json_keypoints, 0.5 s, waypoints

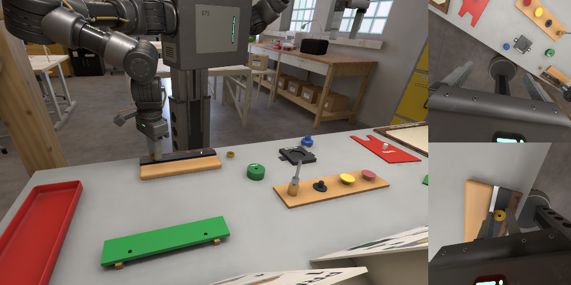R 350 -394 41, 0 0 -100, -99 -14 0, 26. L 546 185 385, 0 0 -100, 0 -100 0, 110. Camera 930 -590 414, -70 52 -49, 58 81 3
{"right": {"points": [350.4, -394.1, 161.2, 372.5, -390.7, 41.1, 327.3, -397.3, 41.2]}, "left": {"points": [545.7, 184.8, 505.0, 545.6, 119.8, 385.0, 545.6, 249.8, 385.1]}}

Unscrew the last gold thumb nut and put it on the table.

{"right": {"points": [350.4, -393.9, 161.9, 357.7, -387.5, 41.9, 342.3, -400.4, 42.0]}, "left": {"points": [545.6, 184.8, 505.1, 545.7, 119.8, 385.1, 545.5, 249.8, 385.1]}}
